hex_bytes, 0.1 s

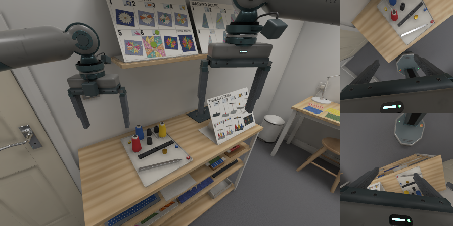R 157 196 354, 0 100 0, -100 0 -3, 128. L -216 283 400, 0 100 0, 100 0 3, 128. Base. Head -2 31. Camera 653, 0 51 86, 100 0 0

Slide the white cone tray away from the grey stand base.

8007FA8018008008000008008057FF8008008000008AF68687F800800
